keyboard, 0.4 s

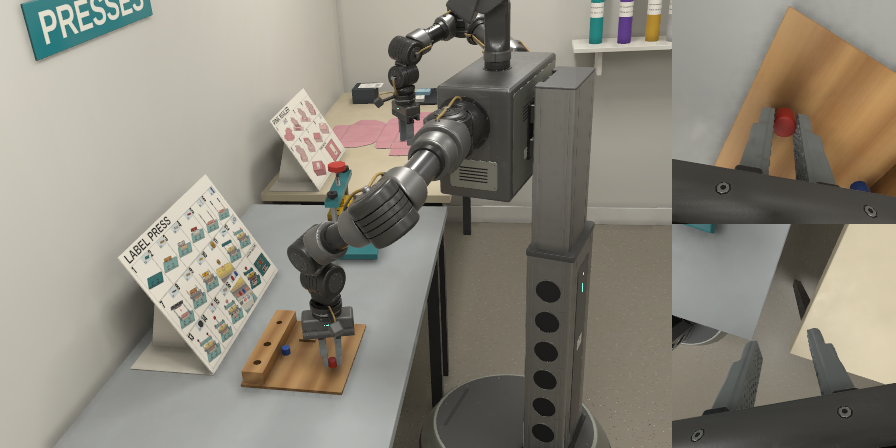R 157 757 2200, 0 100 0, -34 0 94, 42. L -98 946 1309, 0 100 0, -100 0 -2, 19. Base. Camera 1759, -4 43 90, 100 9 0

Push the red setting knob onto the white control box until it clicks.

L> d17 r29 w73 e8 x18
